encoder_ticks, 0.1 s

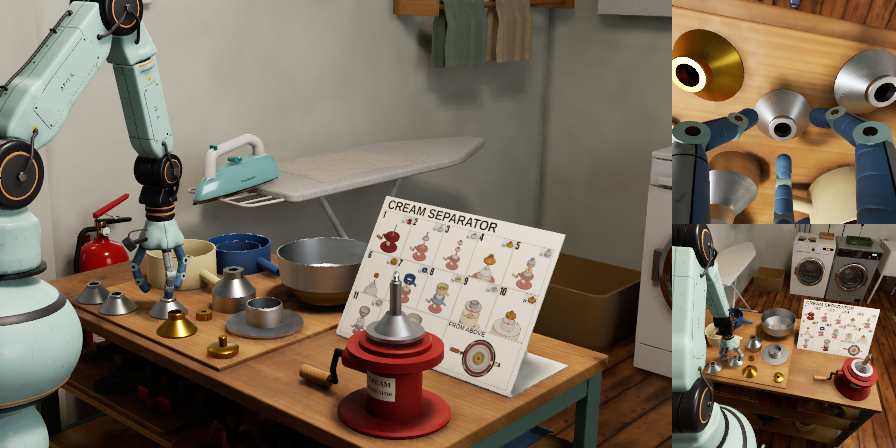R joints -13 36 125 -3 14 -54, 374 89 72, 0 1 -100, 34 94 1, 58, tips 0 -37 146, 32 18 147, -32 18 147. Torso joints 312. Base. Camera -715 -1511 721, 68 68 -26, 71 -71 0
1904,2456,3473,2013,2205,1429,58,0,-37,146,32,18,147,-32,18,147,312,0,0,2048

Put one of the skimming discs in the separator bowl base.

1907,2467,3453,2014,2212,1426,59,0,-37,146,32,18,147,-33,19,147,312,0,0,2048
